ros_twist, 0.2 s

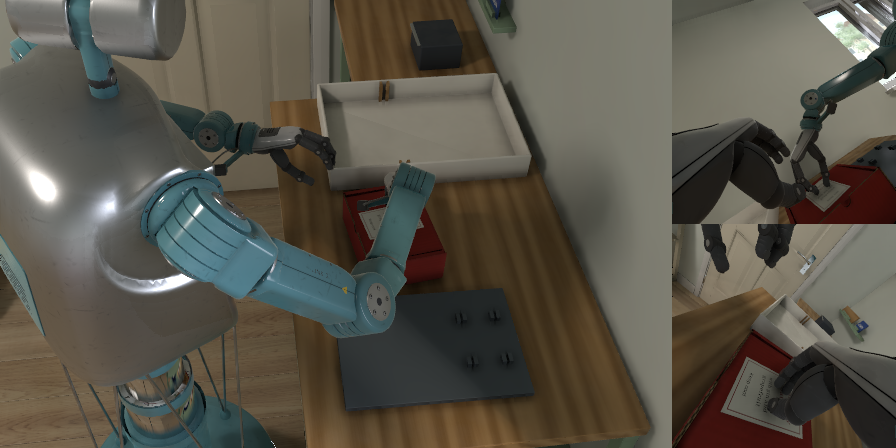R 532 -72 881, 2 3 -100, 60 80 4, 16, tips 15 31 124, 21 62 125, 4 62 125. L 430 44 972, 41 -66 -63, -53 39 -75, 43, tips 15 -18 125, 21 -76 125, 4 -76 125. Base. Camera -245 -883 2049, 42 54 -73, 80 -60 1

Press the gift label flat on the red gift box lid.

right_twist: {linear: {x: 0.002, y: 0.002, z: 0.022}, angular: {x: 0.00, y: 0.00, z: 0.00}}
right_gripper: {position: 0.015}
right_thumb: {thumb_x: 0.000, thumb_y: 0.000, thumb_z: 0.000}
right_index: {index_x: 0.000, index_y: 0.000, index_z: 0.000}
right_middle: {middle_x: 0.000, middle_y: 0.000, middle_z: 0.000}
left_twist: {linear: {x: 0.000, y: 0.000, z: 0.000}, angular: {x: 0.00, y: 0.00, z: 0.00}}
left_gripper: {position: 0.043}
left_thumb: {thumb_x: 0.000, thumb_y: 0.000, thumb_z: 0.000}
left_index: {index_x: 0.000, index_y: 0.000, index_z: 0.000}
left_middle: {middle_x: 0.000, middle_y: 0.000, middle_z: 0.000}
cmd_vel: {linear: {x: 0.000, y: 0.000}, angular: {z: 0.00}}
